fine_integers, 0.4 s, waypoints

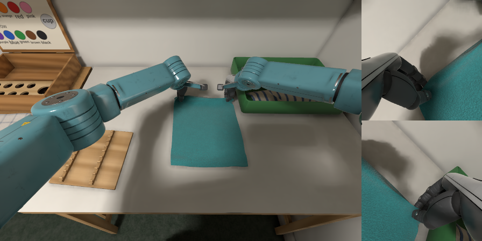R 670 -190 28, -1 0 -100, 100 -3 -1, 0, tips 17 42 122, 20 58 125, 4 55 124. L 673 -2 27, -1 0 -100, -100 2 1, 4, tips 15 -40 123, 20 -59 125, 5 -59 125. Base. Head 0 52. Camera 166 0 520, 62 0 -78, 0 -100 0
66983,-18970,2783,-22456,-21871,72,0,1685,4185,12235,2014,5802,12467,371,5536,12382,67348,-187,2706,21919,-22406,-147,392,1538,-3980,12273,2050,-5878,12488,462,-5865,12499,0,0,0,0,9008

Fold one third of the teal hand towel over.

66783,-18970,2983,-22507,-21858,25,0,1813,6162,11333,1982,4273,11848,454,5038,12171,67148,-187,2906,21945,-22420,-125,0,1760,-5915,11416,1985,-4286,11850,497,-5125,12174,2,33,4,0,9095
